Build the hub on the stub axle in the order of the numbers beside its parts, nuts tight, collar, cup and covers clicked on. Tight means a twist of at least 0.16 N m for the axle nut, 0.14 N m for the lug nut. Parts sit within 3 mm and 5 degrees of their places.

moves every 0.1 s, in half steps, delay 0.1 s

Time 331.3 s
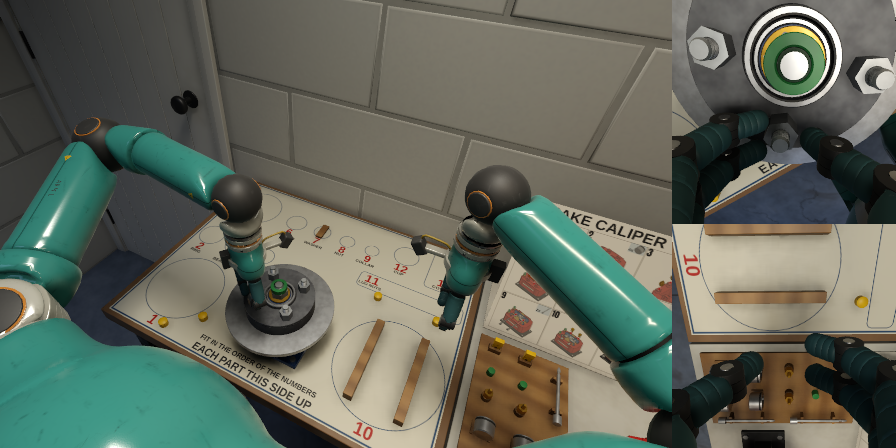C543 R546626335500600500540500592028t500477645i512522647m488522646e582588273 L465646357500600500553500415020t500519645i512483646m488482647e400589393

L501502502500382500500t500501500i500499500m500501500e495482496
L501502502499398498500t500497499i500502499m500504498
L500502500500482500500t500493497i500505498m500507497
L499500498500570500500t500490496i500508497m500508496e505510502
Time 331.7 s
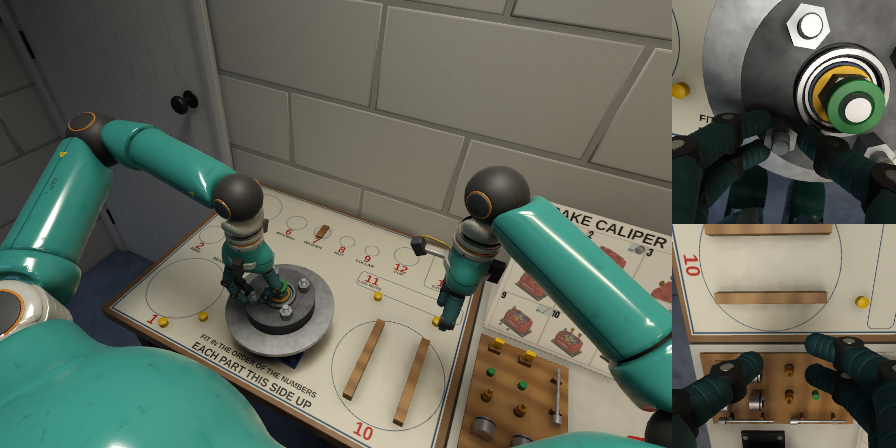C543 R546626335500600500540500592028t500477645i512522647m488522646e582589273 L465646357500600500597500474016t500517645i512484646m488484647e399586392

L499500498500610500500m500507498
L499500498500618500500i500508497m500507498e500514504
L499500498500620500500i500507498
L497500499500618500500
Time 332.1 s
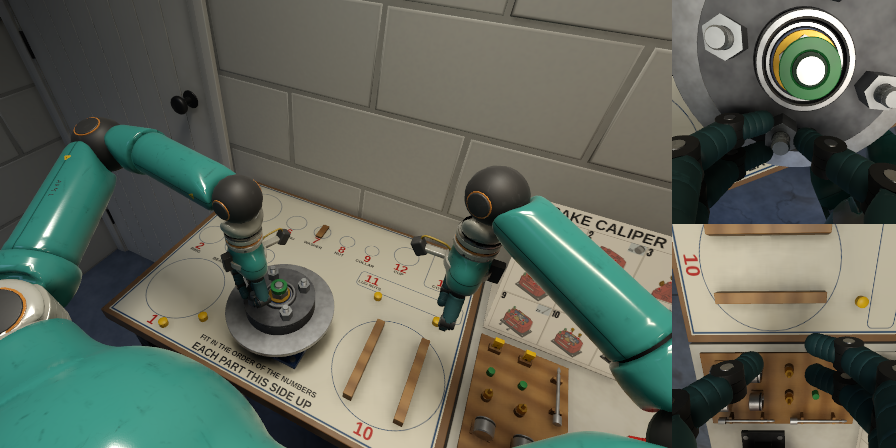C543 R546626335500600500540500592028t500477645i512522647m488522646e582588273 L465646357500600500548500412013t500515644i512485646m488485646e399589393

L497500499500616500500e500518504
L497500499500608500500t500494498i500505498m500505498
L498498501500566500500t500498499i500502499m500502499
L498498501500524500500t500501500i500499500m500499500
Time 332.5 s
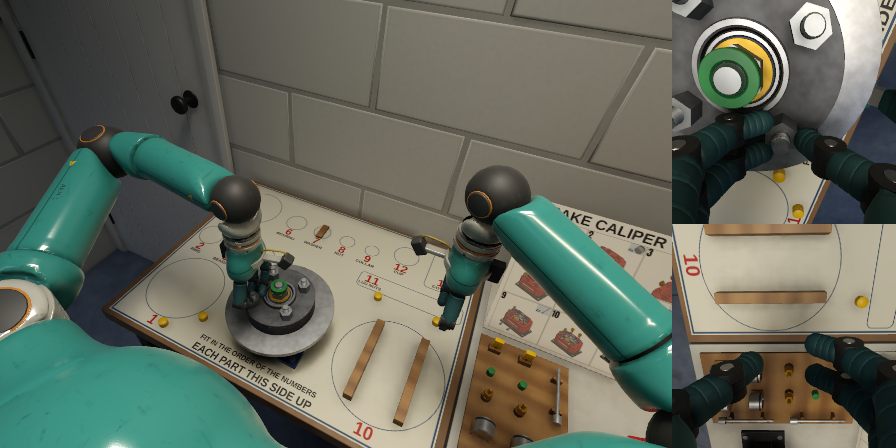C543 R546626335500600500540500592028t500477645i512522647m488522646e582588273 L464646357500600500469500405013t500515644i512485646m488485646e400593394

L500498500t500502500i500498500m500498500
L500498500500494500500t500502500i500498500m500497500
L502498499500452500500
L502498499500406500500e499478494
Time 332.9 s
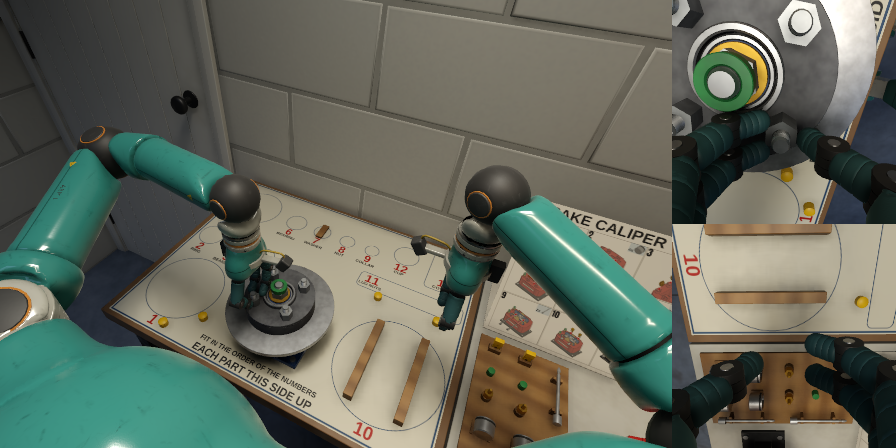C543 R546626335500600500540500592028t500477645i512522647m488522646e582588273 L464646357500600500471500404018t500518644i512482646m488483646e400594394

L503500501500386500500
L503500501500382500500t500498501i500503500m500503500
L503500501500382500500t500497501i500504501m500504501
L503500501500382500500t500497501e499476494
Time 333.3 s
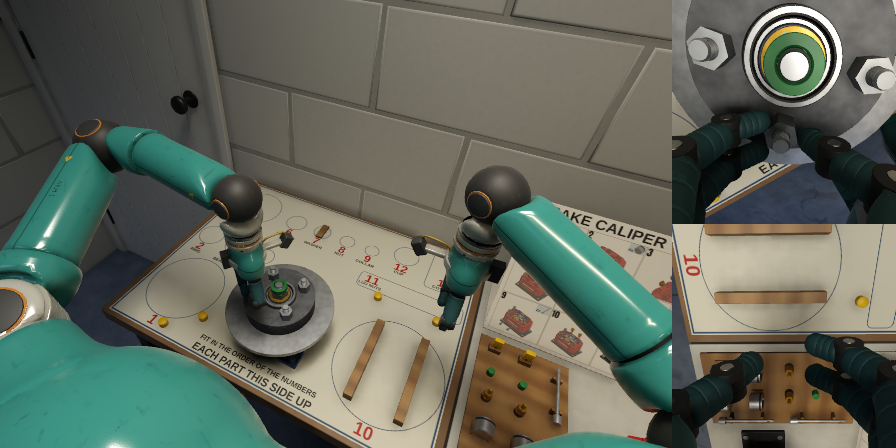C543 R546626335500600500540500592028t500477645i512522647m488522646e582588273 L465646357500600500543500410019t500518645i512483646m488482646e400590393

L501502502500382500500t500499500i500500499m500501500
L501502502500390500500t500496498i500503498m500503498
L500504500500432500500t500494497i500505497m500505497
L500502500500476500500i500505498
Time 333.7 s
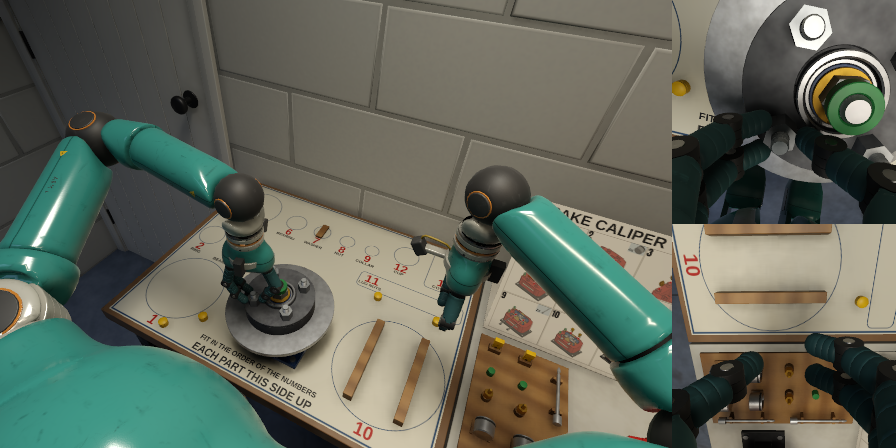C543 R546626335500600500540500592028t500477645i512522647m488522646e582588273 L465646357500600500598500481015t500516645i512484646m488484647e399586392

Lt500493498i500507499m500505499
hold
L500500500500510500500m500505499
L499500498500550500500t500493497i500507498e501506502
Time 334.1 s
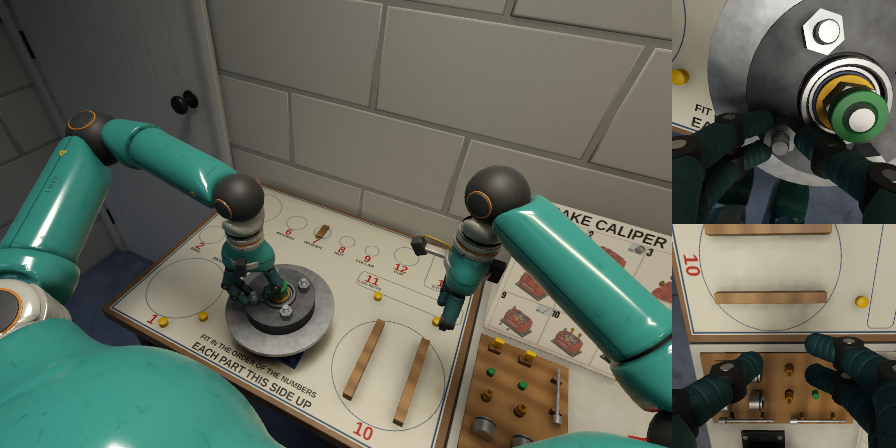C543 R546626335500600500540500592028t500477645i512522647m488522646e582588273 L465646357500600500599500485014t500516645i512485647m488485647e399586392

L501502497500594500500t500492497m500505498
L498502496500614500500e502514504
L498500496500618500500t500492497i500508497m500506498
L497500499500618500500t500491496
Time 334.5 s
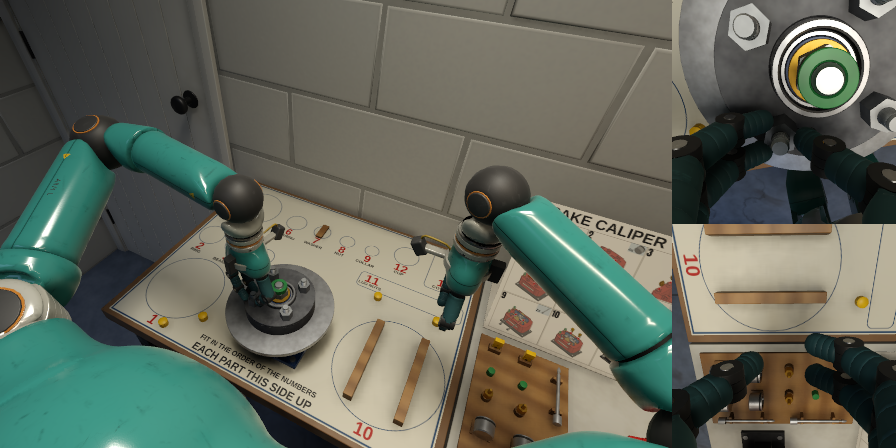C543 R546626335500600500540500592028t500477645i512522647m488522646e582588273 L465646357500600500566500425014t500515645i512485647m488485646e400588393

L497500499498618501500t500490496i500509497m500507498
L497500499498616501500e500516504
L496500500500606500500t500493497i500506497m500505498
L498498501500568500500t500498499i500502499m500501499
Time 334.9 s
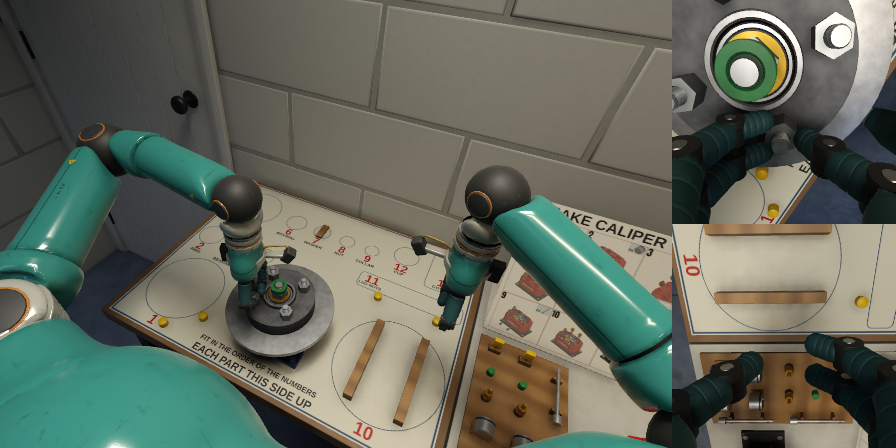C543 R546626335500600500540500592028t500477645i512522647m488522646e582588273 L464646357500600500485500401013t500515645i512485647m488485646e400592394

L498498501500524500500t500501500i500499500m500499500
L500498500500504500500t500502500i500498500m500498500
L500498500500494500500t500503500i500497500m500496500
L500498500500452500500t500503500
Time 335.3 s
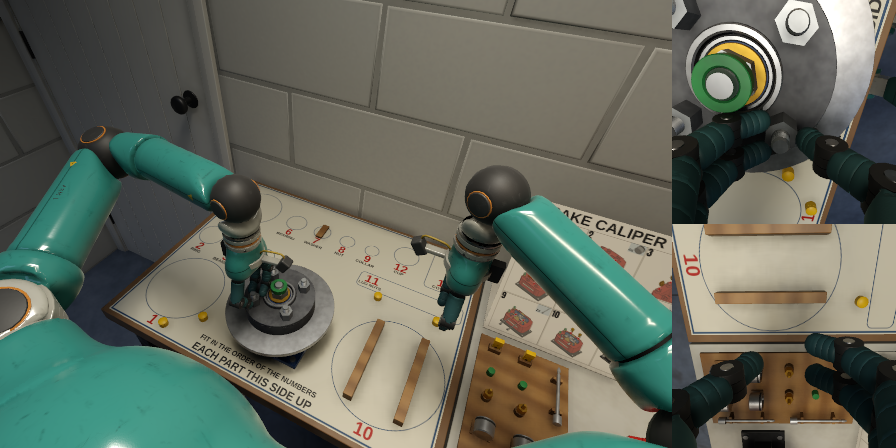C543 R546626335500600500540500592028t500477645i512522647m488522646e582588273 L464646357500600500465500406017t500517645i512482647m488484646e400594394

L502500499500406500500i500498500e499482498
L503500501500386500500
L503500501500382500500t500497500i500504500m500504500e495478496
L503500501500382500500t500496500i500505500
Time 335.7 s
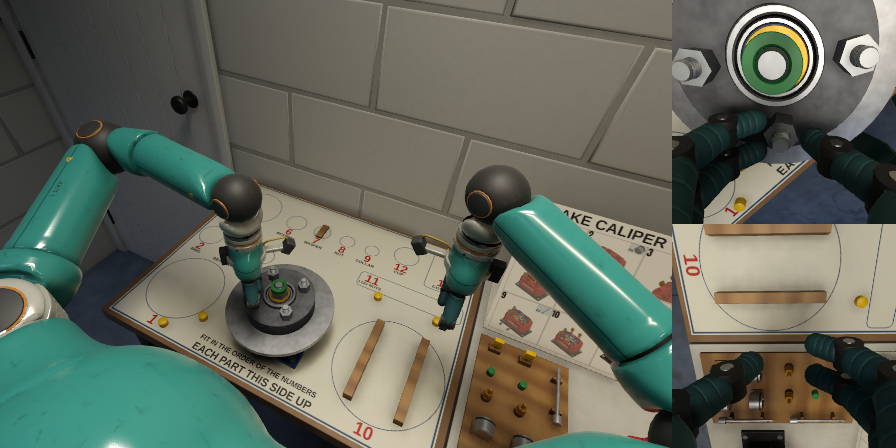C543 R546626335500600500540500592028t500477645i512522647m488522646e582588273 L465646357500600500533500406022t500519645i512480647m488481646e400591393

L503500501502382499500i500505500m500504500
L501502502502382499500t500501500i500501500m500501500e499480494
L501502502500398500500t500496498i500503498m500502499
L500502500500482500500t500492497i500506498m500505498
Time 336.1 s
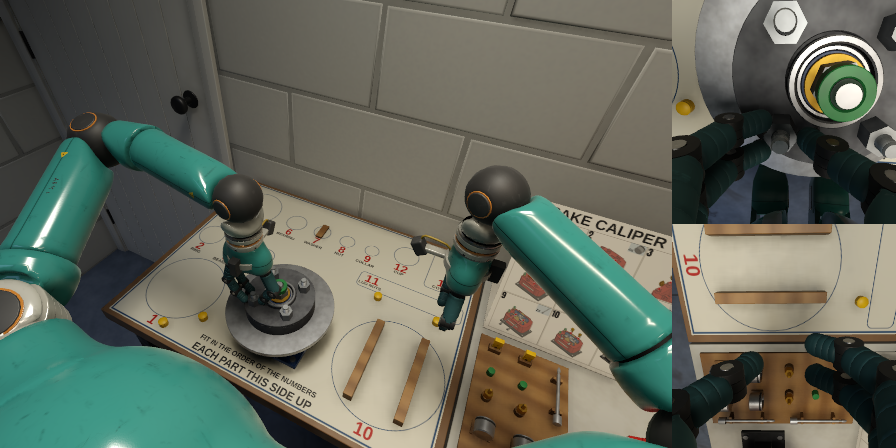C543 R546626335500600500540500592028t500477645i512522647m488522646e582588273 L465646357500600500594500466017t500518645i512484647m488484647e399586392

L499502498500572500500t500490496i500507497m500507497e502512504
L499500498500610500500m500507497
L499500498500616500500t500492497i500505498m500507498e502514504
L497500499498610501500t500491497i500506498m500508497
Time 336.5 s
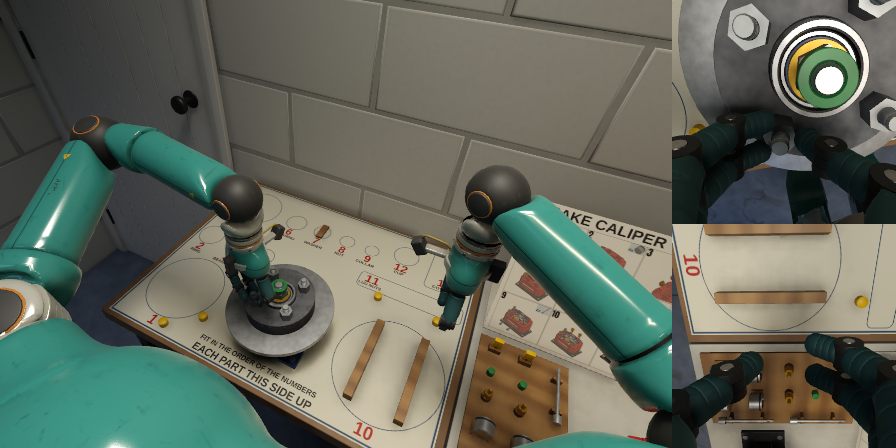C543 R546626335500600500540500592028t500477645i512522647m488522646e582588273 L465646357500600500566500425014t500516644i512486646m488484646e399588393

L497500499500598500500t500493498i500504499m500506498
L497498499500558500500t500498499i500501499m500502499
L499498498500520500500t500501500i500499500m500499500
L500498500500504500500t500502500i500498500m500497500
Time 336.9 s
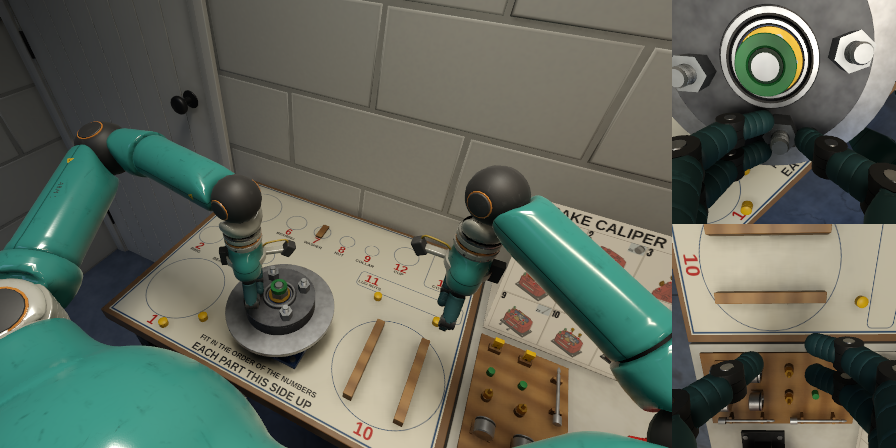C543 R546626335500600500540500592028t500477645i512522647m488522646e582588273 L465646357500600500515500401015t500516645i512485646m488484646e400591393

Lt500502500
L500500500500490500500
L500500500500472500500
L501500502500434500500e498486496
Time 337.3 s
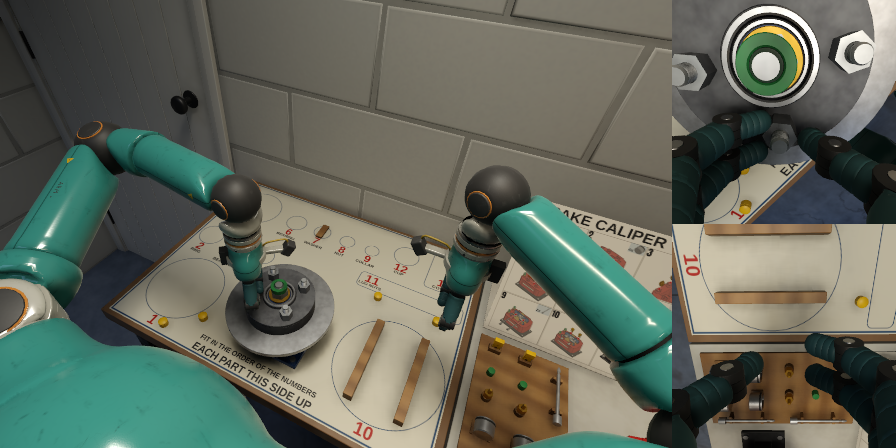C543 R546626335500600500540500592028t500477645i512522647m488522646e582588273 L465646357500600500520500402019t500518645i512483646m488482646e400591393

L501504502500408500500
L502508499500436500500t500501500i500498500
L500512500500476500500m500499500
L500508500i500498500
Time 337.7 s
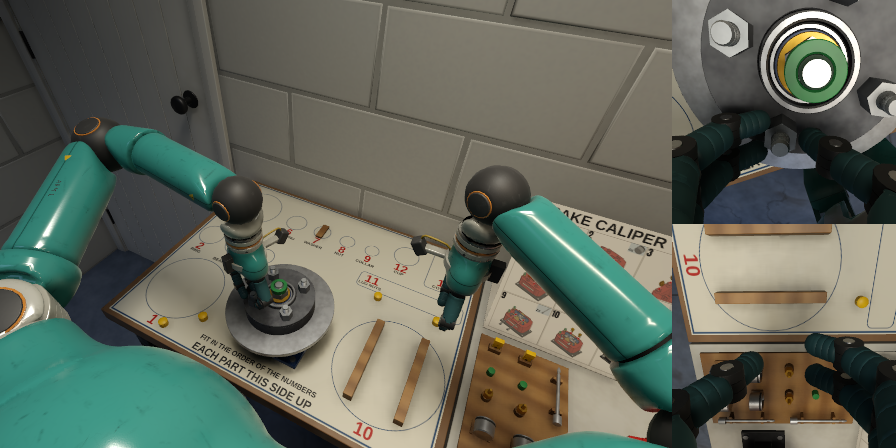C543 R546626335500600500540500592028t500477645i512522647m488522646e582588273 L465647357500600500564500423020t500519645i512482646m488481646e399589393

hold
Lt500501500
hold
Lt500497501i500503501m500503501
Li500504501m500504501
L502500499500498500500t500496500i500504500m500504500
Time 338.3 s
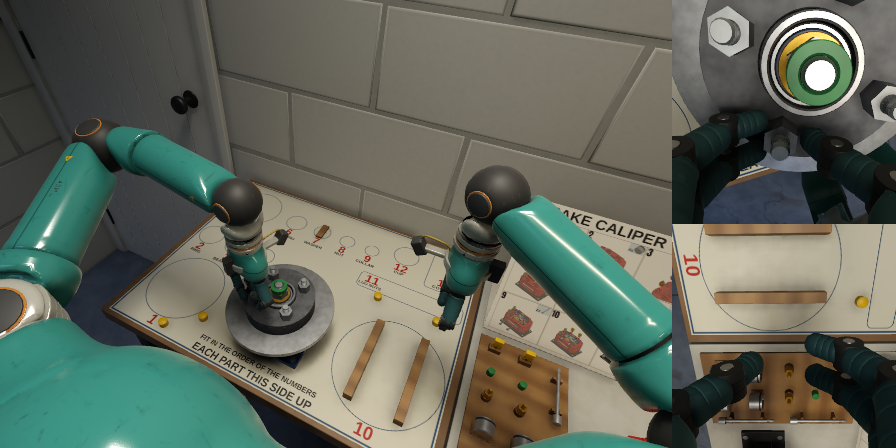C543 R546626335500600500540500592028t500477645i512522647m488522646e582588273 L465648357500600500564500423020t500519645i512482647m488481647e399590393

L502500499500500500500t500495500m500506500
L500500500500504500500t500495500i500501499m500501499
L500500500500514500500t500496499i500505499m500504499
L500500500500526500500t500488495i500512496m500511496
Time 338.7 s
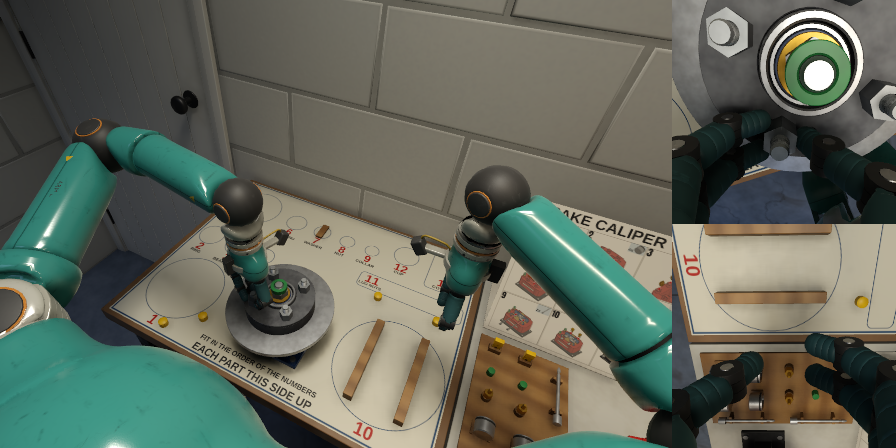C543 R546626335500600500540500592028t500477645i512522647m488522646e582588273 L465648357500600500562500422015t500515646i512483647m488483647e400590393

L500500500500530500500t500483491i500516494m500516494
L500500500500530500500e502500499
L500500500500530500500t500482490i500514494m500517493
L500498500500532500500t500480489i500515493m500518492
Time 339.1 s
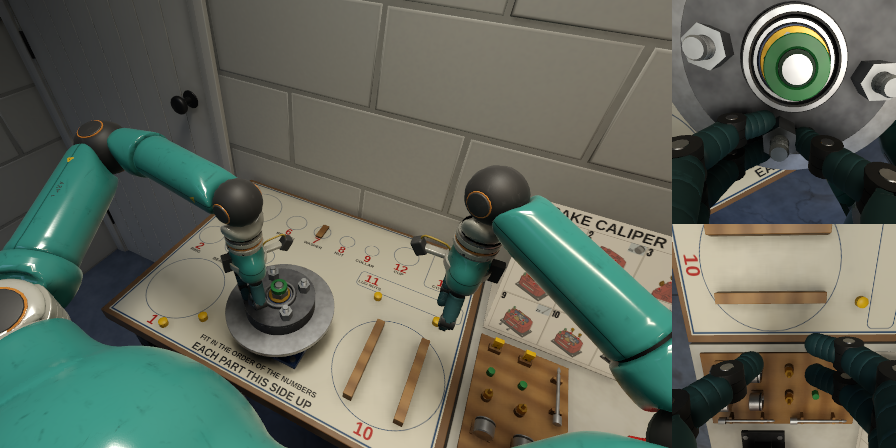C543 R546626335500600500540500592028t500477645i512522647m488522646e582588273 L465648357500600500544500410012t500514645i512486646m488485647e400591393

L500498500500532500500t500478488i500517493m500520491
L500498500500528500500
L500498500500518500500
hold
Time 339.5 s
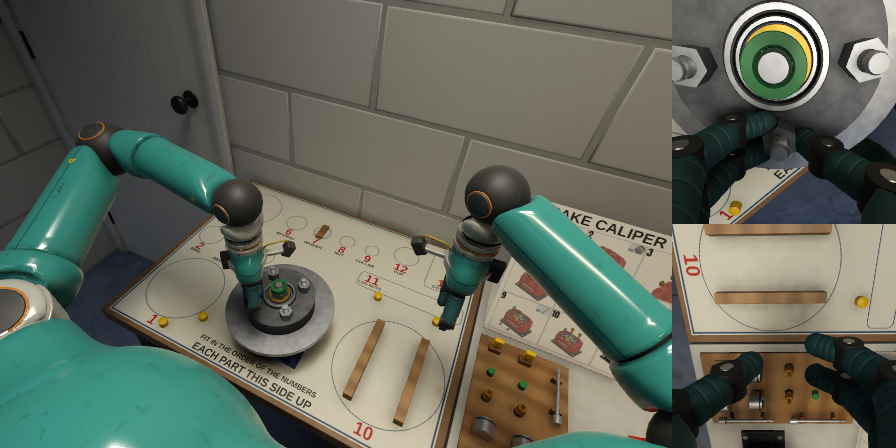C543 R546626335500600500540500592028t500477645i512522647m488522646e582588273 L465648357500600500524500403011t500514645i512487646m488485646e400592393

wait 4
L500496500
hold
hold
L500496500500500500500t500488495i500508497m500510496
L500496500500498500500t500499500i500501500m500501500
Lt500501500i500499500m500499500
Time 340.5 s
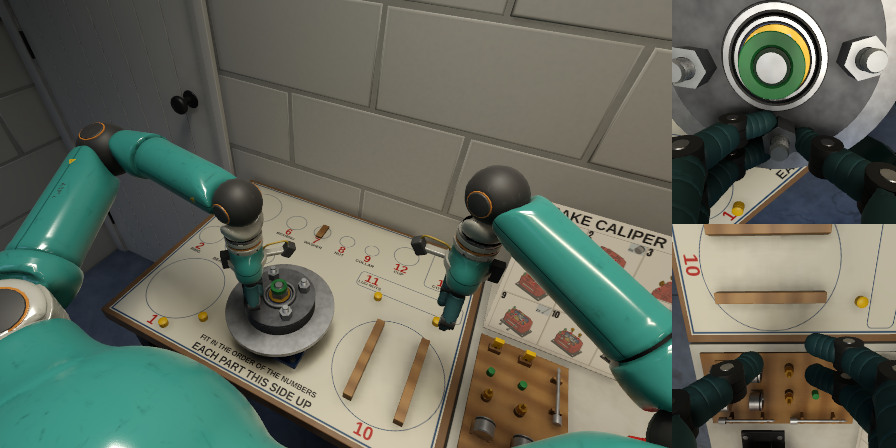C543 R546626335500600500540500592028t500477645i512522647m488522646e582588273 L465648357500600500523500403011t500514645i512487646m488485647e400592393

Lt500503500i500497500m500498500
Lt500503499i500496499m500497499
L500492500
L501468502500496500500
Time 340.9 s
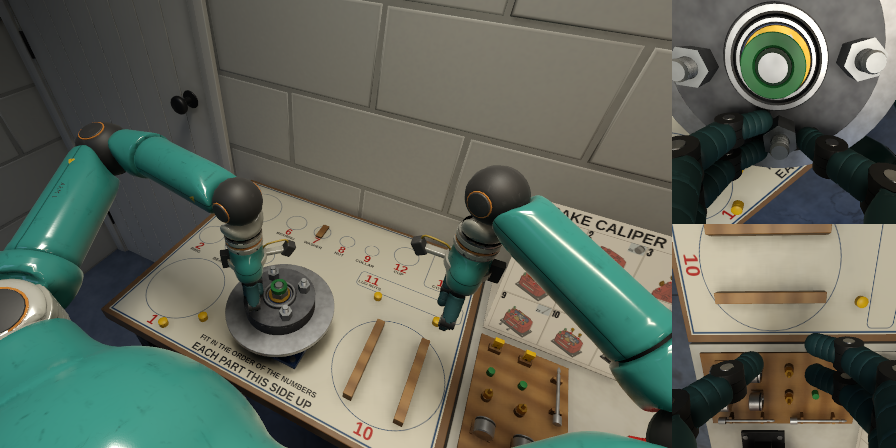C543 R546626335500600500540500592028t500477645i512522647m488522646e582588273 L465647357500600500524500403018t500517645i512484646m488481647e400592393

L503448505500484500500t500503500i500498500m500498500
L510454520500448500500i500498501e495466491
L517470534500412500500t500503501i500498501e495468491
L521484541500398500500e499478494
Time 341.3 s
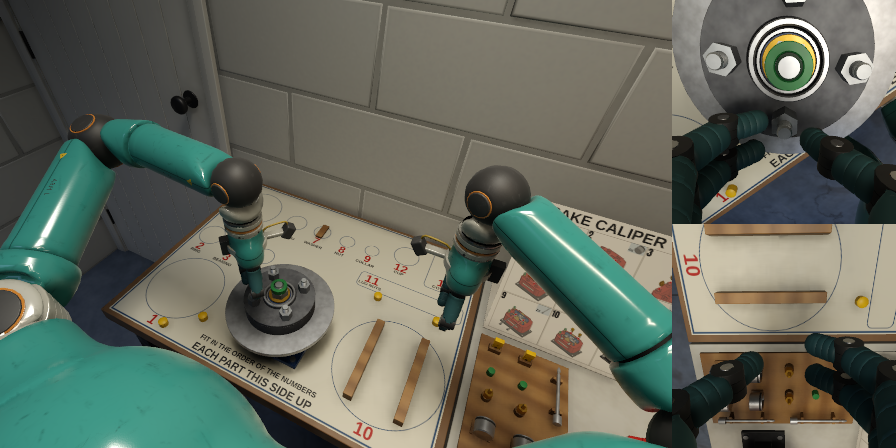C543 R546626335500600500540500592028t500477645i512522647m488522646e582588273 L466639359500600500542500409023t500520645i512481646m488479646e399586392

L522494543500394500500i500499500e500484496
L521500541500394500500i500499500e503488496
L520502539500400500500e501490497
L517500532502418499500
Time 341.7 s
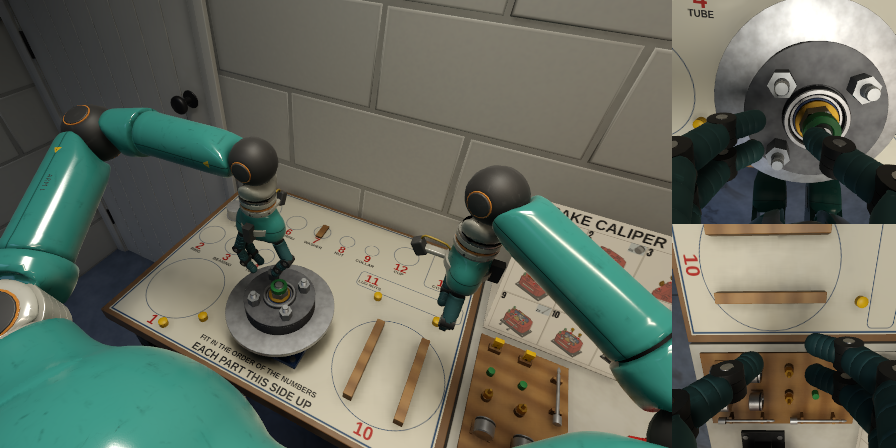C543 R546626335500600500540500592028t500477645i512522647m488522646e582588273 L470636368500600499594500466026t500522646i512480646m488479646e399582391

L511500521502442499500
L506500511500470500500
hold
L500500500
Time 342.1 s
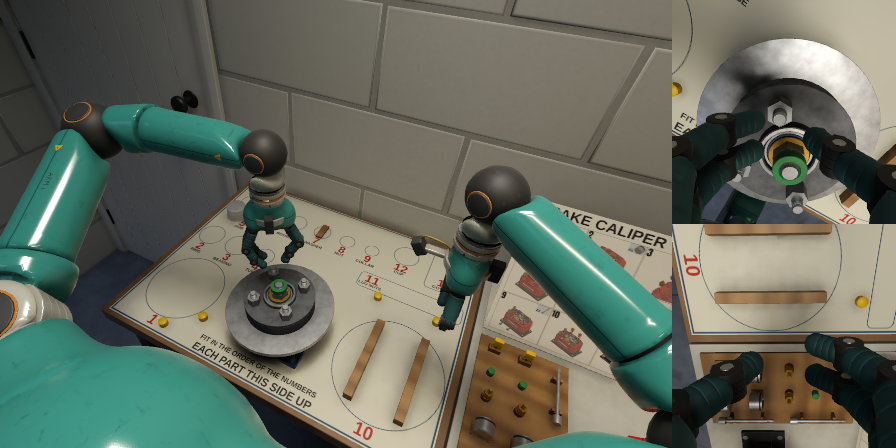C543 R546626335500600500540500592028t500477645i512522647m488522646e582588273 L473637373500600500599500512026t500522646i512479647m488479646e400581390

hold
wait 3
L500502500
hold
hold
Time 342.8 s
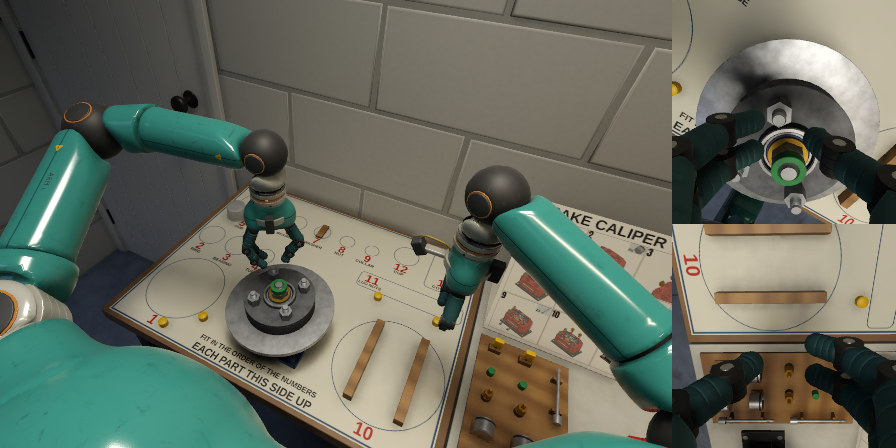C543 R546626335500600500540500592028t500477645i512522647m488522646e582588273 L473637373500600500599500512026t500522646i512479647m488479646e400581390

hold
L498516501502494499500
L496532502502488499500t500499500
L496536502500490500500i500501500m500501500
L501532502
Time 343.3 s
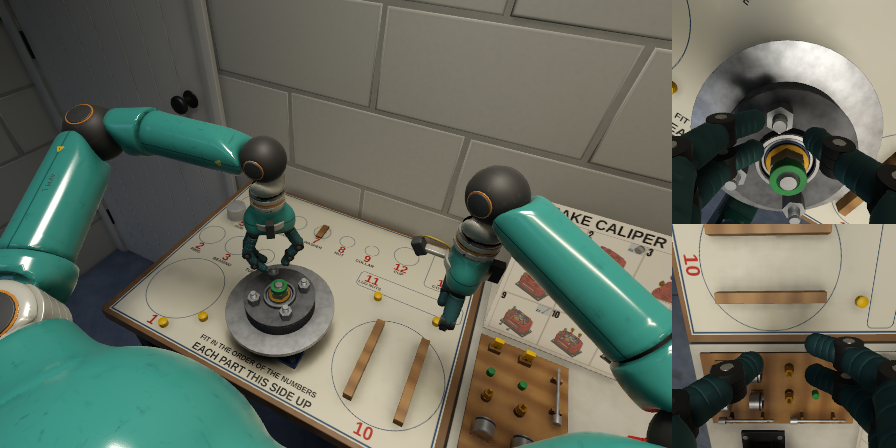C543 R546626335500600500540500592028t500477645i512522647m488522646e582588273 L473639373500600500599500515026t500522646i512479647m488479646e400583391

L500530500500498500500
L500526500t500496500i500504500m500504500
L500516500t500495500i500505500m500504500
L500506500500498500500t500495500m500505500
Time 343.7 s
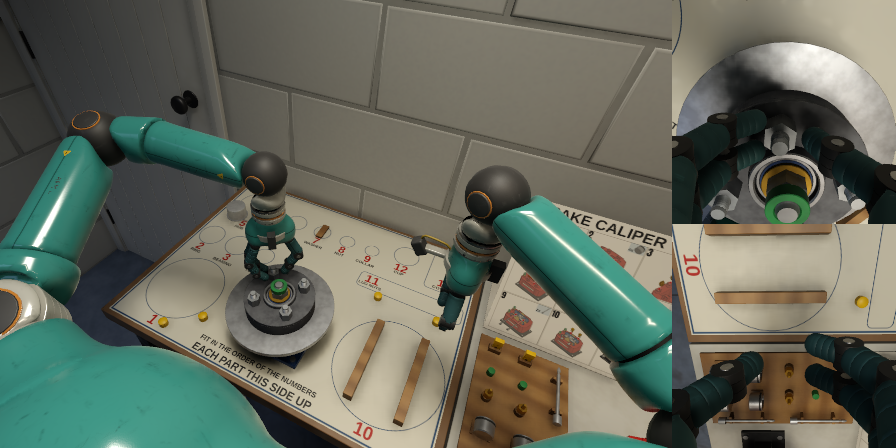C543 R546626335500600500540500592028t500477645i512522647m488522646e582588273 L472647374500600500598500519023t500520646i512481646m488480646e400586392

Lt500495500i500499500m500505500
L500498500500504500500t500495500i500499500m500499500
L502500499500516500500t500491497i500508498m500506498
L500500500500526500500t500485493i500515495m500512495
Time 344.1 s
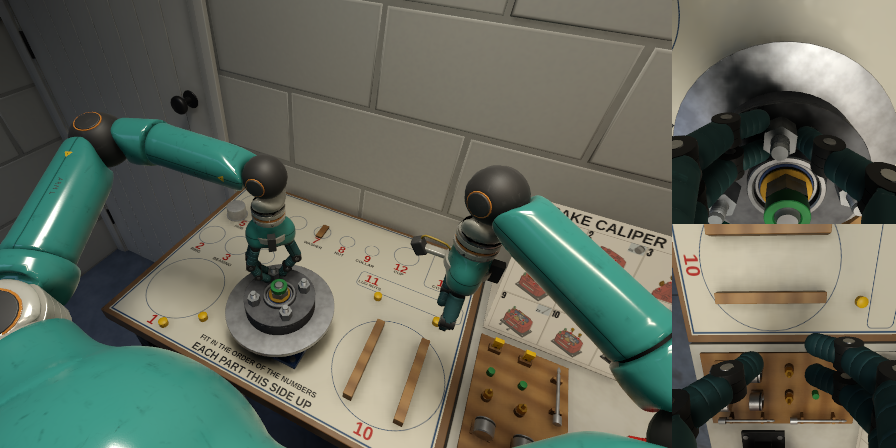C543 R546626335500600500540500592028t500477645i512522647m488522646e582588273 L472648374500600500598500518016t500516646i512482647m488483647e400586392

L500500500500530500500e502498499
L500498500500532500500t500485492i500514495m500514495
L499498498500532500500t500484491m500514494
L500498500500532500500t500481490i500515494m500516494
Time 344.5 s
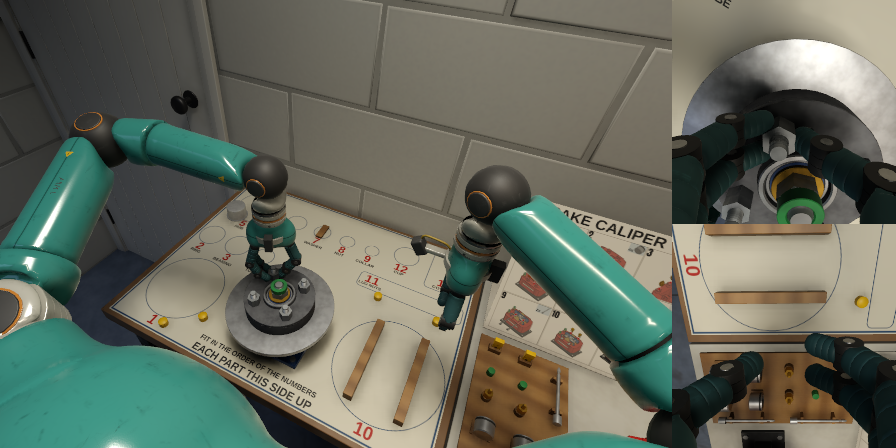C543 R546626335500600500540500592028t500477645i512522647m488522646e582588273 L473648374500600500600500496012t500514645i512485646m488485646e400586392

L500498500500532500500t500479489i500517493m500517493
L500498500500532500500t500478488i500517492
L500498500500534500500
L500498500500530500500
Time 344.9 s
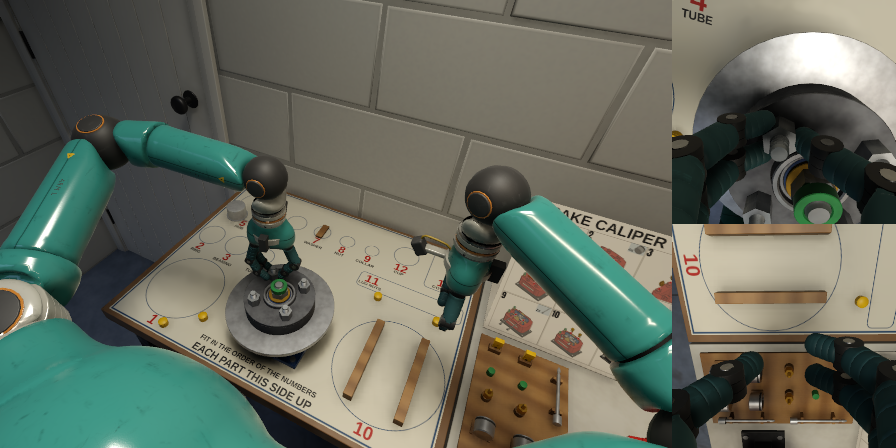C543 R546626335500600500540500592028t500477645i512522647m488522646e582588273 L473648373500600500596500473011t500514645i512486646m488485646e400588392

L500498500500518500500
L500498500500508500500
hold
hold
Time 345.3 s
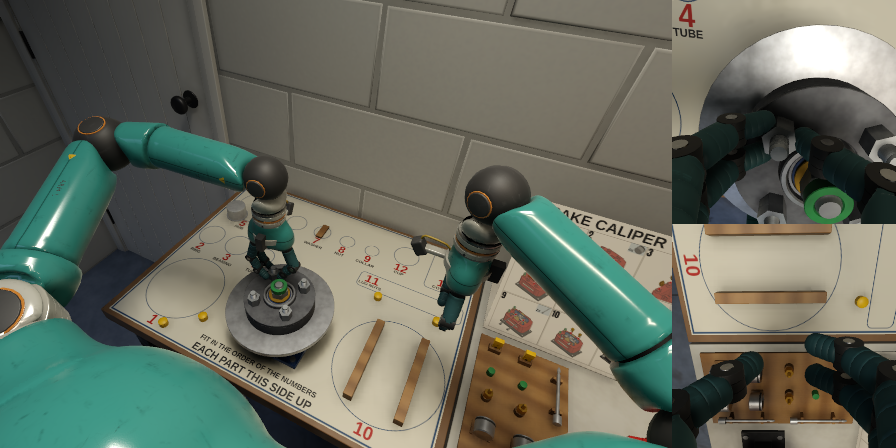C543 R546626335500600500540500592028t500477645i512522647m488522646e582588273 L473648373500600500591500459011t500514645i512486646m488485646e401589393

L500498500500500500500t500488495i500509497m500509497
L500496500500498500500t500501500i500501500m500501500
Lt500502500i500499500m500499500
L500494500t500502500i500498500m500497500
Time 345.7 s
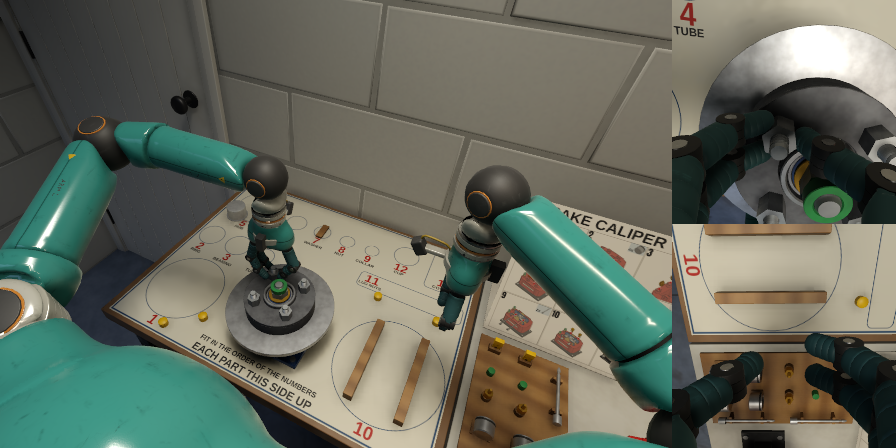C543 R546626335500600500540500592028t500477645i512522647m488522646e582588273 L472648373500600500592500460013t500515645i512485646m488485646e401588393

L500474500t500502499i500497499m500497499
L501454497500496500500t500499499i500500499m500501499
L506448481500474500500t500503500i500497500m500498500e505460488
L512452462500450500500t500504501e519458485
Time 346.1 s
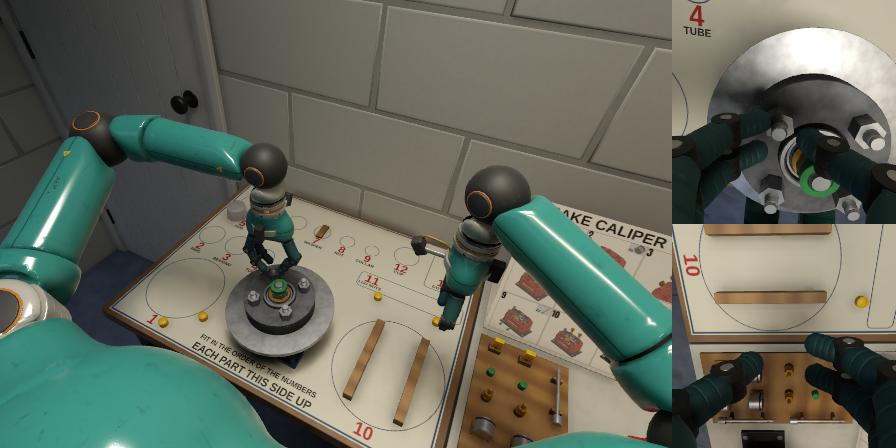C543 R546626335500600500540500592028t500477645i512522647m488522646e582588273 L473641373500600500593500464018t500517644i512483646m488482646e400586392

L517472446500430500500i500497501e527464486
L521492435500414500500t500503500i500498500m500498500
L522500434500410500500t500502500i500498500
L520502438500414500500
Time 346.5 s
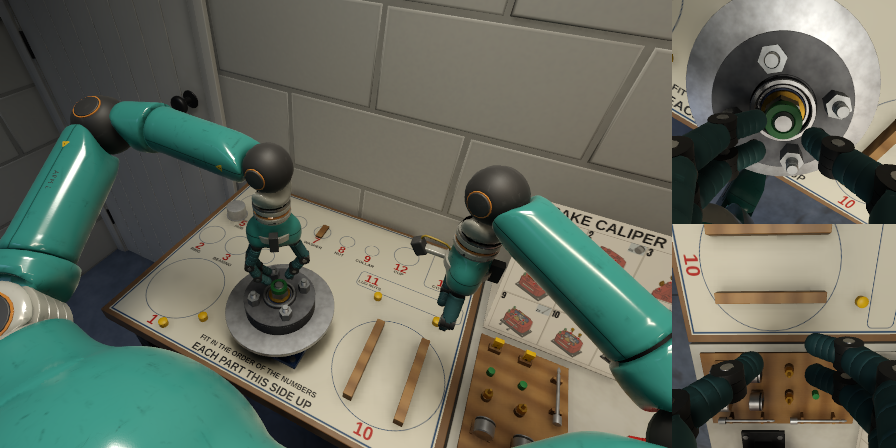C543 R546626335500600500540500592028t500477645i512522647m488522646e582588273 L476635362500600500599500511024t500521645i512480646m488480646e406577389

L515506450499430498500
L511508465500452500500
L505506484500474500500
L503502496
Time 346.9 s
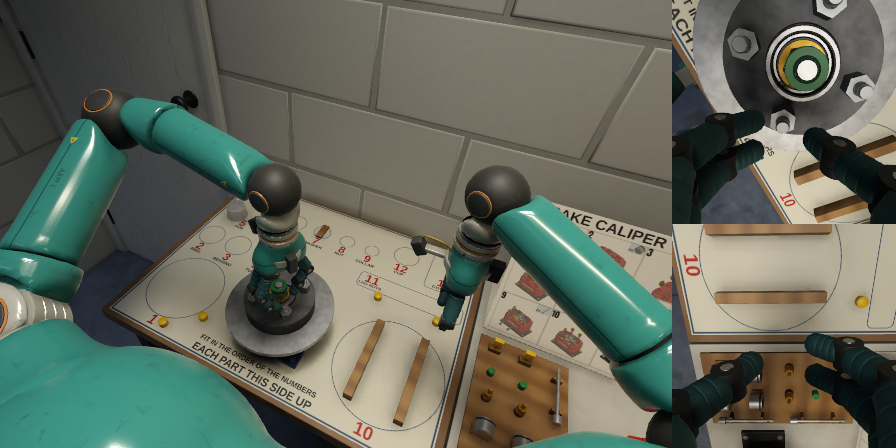C543 R546626335500600500540500592028t500477645i512522647m488522646e582588273 L480636351500600501581500559026t500522645i512479646m488479646e414573385

hold
hold
L503516501
L504530500498500501500
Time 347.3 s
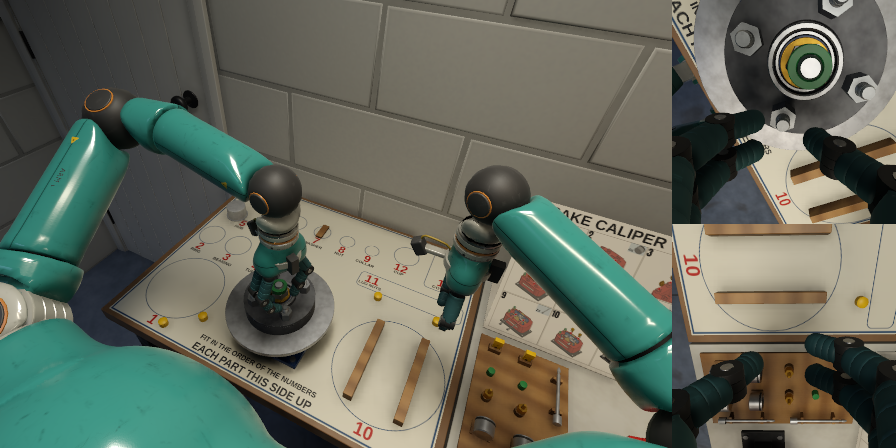C543 R546626335500600500540500592028t500477645i512522647m488522646e582588273 L480637350501600501578499562026t500522645i512479646m488479646e414573385

L504536500t500495499i500504499m500504499e509512504
L502532499t500500501i500500501m500499500
L501530497t500492498i500506499m500506499
L500528500t500498501i500502501m500502501
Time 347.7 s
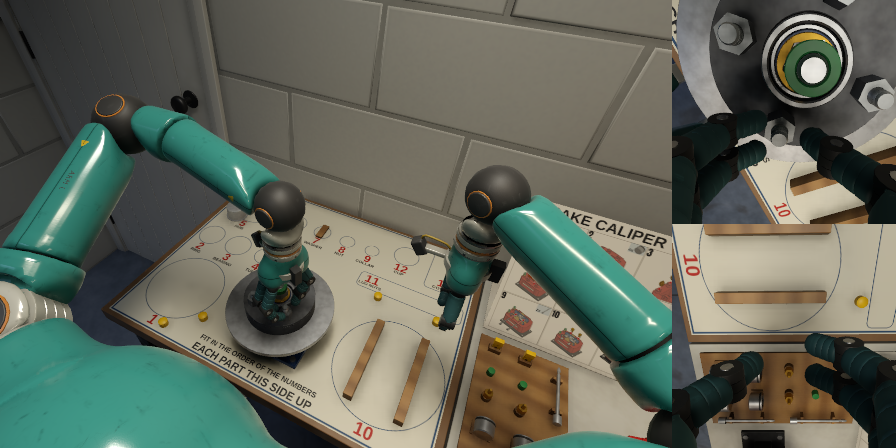C543 R546626335500600500540500592028t500477645i512522647m488522646e582588273 L481645350500600500578500562023t500520645i512480646m488480646e416575386

L501516502t500496500i500505500m500503501
L500504500500498500500t500497501i500499500m500500501
Lt500496500m500499500
L500500500500504500500t500499499i500502499m500502499
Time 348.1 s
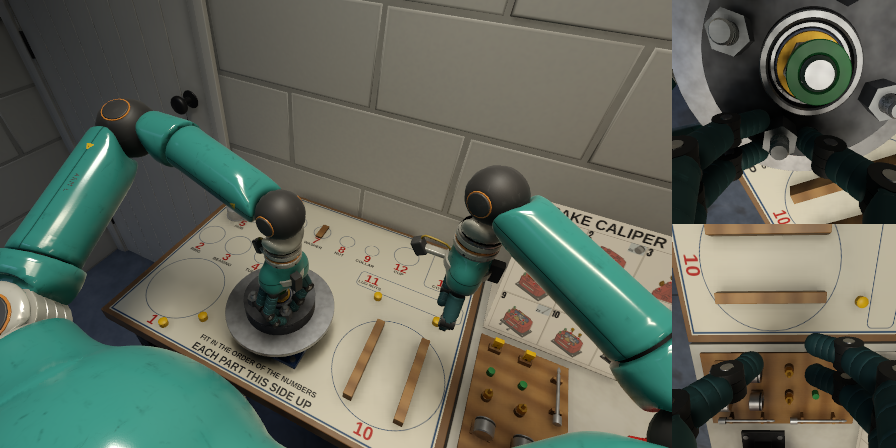C543 R546626335500600500540500592028t500477645i512522647m488522646e582588273 L481647350500600500578500563017t500516646i512482647m488482647e417577387

L500500500500516500500t500491496i500511497m500509497
L500500500500526500500t500484492i500517494m500515495
L500500500500530500500t500484492
L502500499500530500500t500484493i500512496
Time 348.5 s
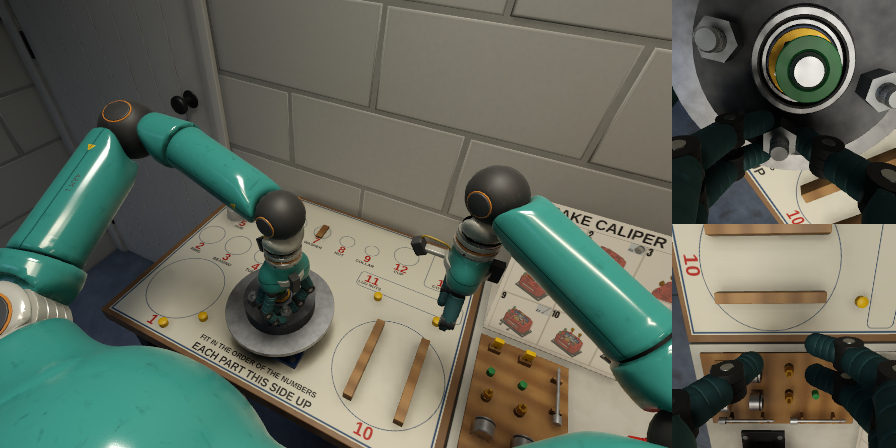C543 R546626335500600500540500592028t500477645i512522647m488522646e582588273 L481648350500600500586500552012t500514645i512486646m488485646e417578387

L502498499500530500500t500482491i500513495m500514494
L500498500500532500500t500480490i500515494m500516493
L500500500500532500500t500478489i500518493m500518493
L500498500500528500500
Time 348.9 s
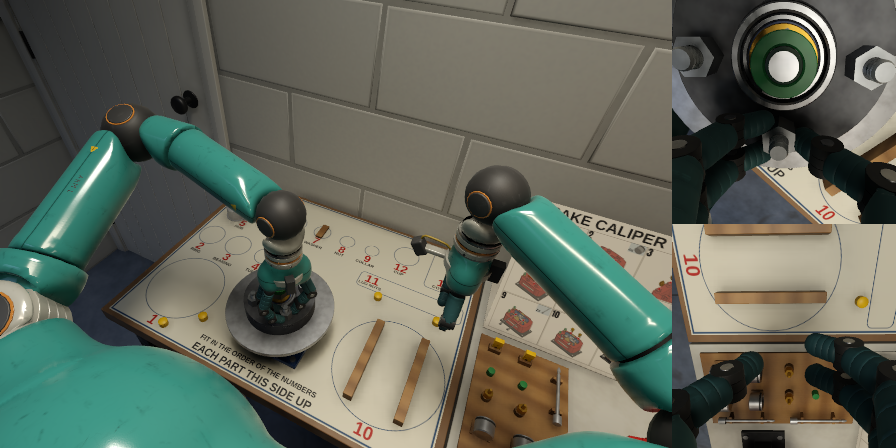C543 R546626335500600500540500592028t500477645i512522647m488522646e582588273 L481648350500600500594500533011t500513644i512485646m488485646e417580388

L500498500500518500500
hold
hold
L500498500499500498500t500483492i500513495m500513495
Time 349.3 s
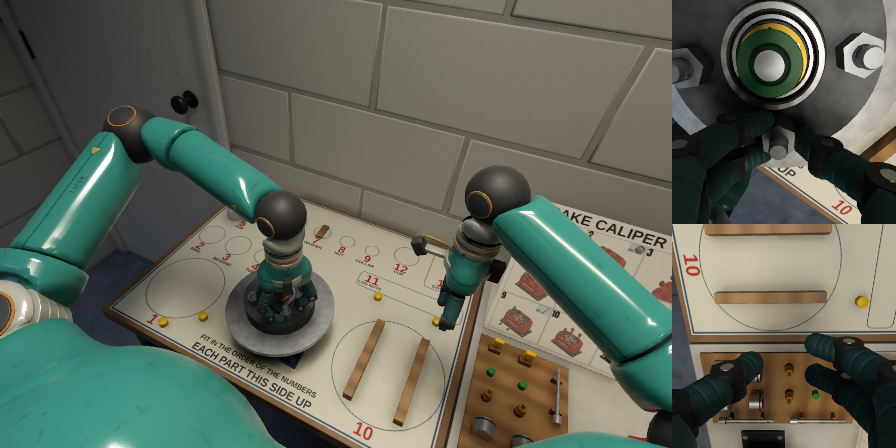C543 R546626335500600500540500592028t500477645i512522647m488522646e582588273 L481648350499600500598501520011t500513644i512486646m488485646e418581388

L500498500499498498500t500494498i500505499m500505499
Lt500501500i500499500m500499500
L500494500t500502500i500498500m500498500
L500472500t500503499i500497499m500497499e495476491
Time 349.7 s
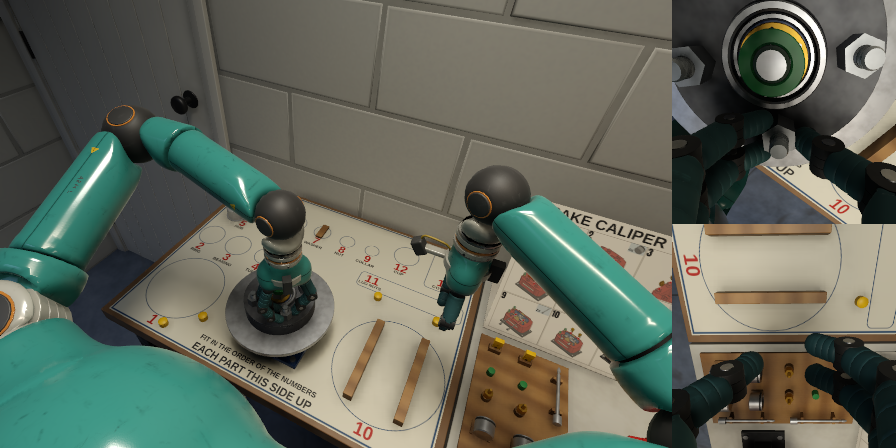C543 R546626335500600500540500592028t500477645i512522647m488522646e582588273 L481647350500600499598500522014t500515645i512484647m488484647e417581388

L501448502500506500500t500499499i500501499m500501499e493472490
L506450512500538500500t500503500i500497500m500498500e495488496
L510466524500574500500t500504501m500497501e499506503
L513484529501594502500t500505501e504518507
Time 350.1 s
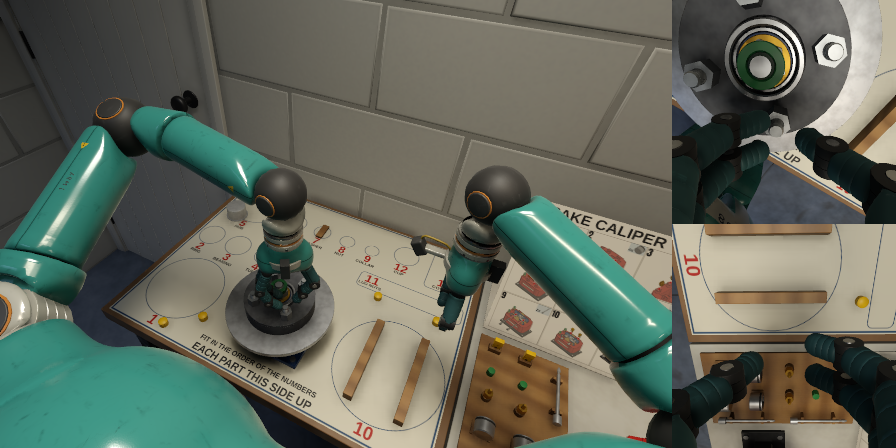C543 R546626335500600500540500592028t500477645i512522647m488522646e582588273 L482638352500600500600500502018t500517644i512482646m488482646e416577387

L516496530500600500500t500504501i500498500m500498500e508524507
L516502530500602500500
L517500532502602499500i500499500m500499500
L516500530502600499500
